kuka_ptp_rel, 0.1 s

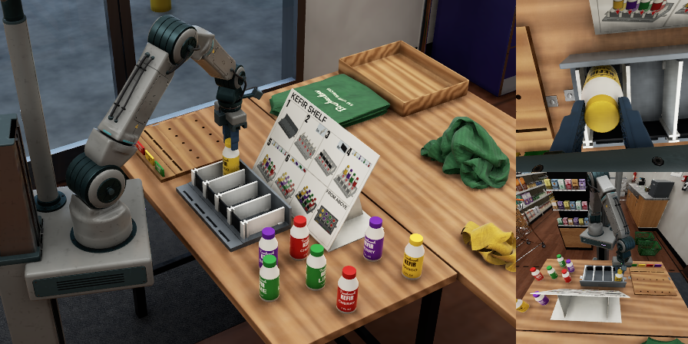R joints -30 37 17 101 -14 44 33, 441 354 135, -1 0 -100, 35 -94 0, 33. Torso joints 567. Base. Camera 150 -1624 1438, 15 80 -58, 98 -19 0

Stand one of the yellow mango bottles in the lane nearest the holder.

PTP_REL {A1 -0.05, A2 0.29, A3 -0.16, A4 0.50, A5 -0.16, A6 -0.78, A7 0.12}
GRIP(26.8)
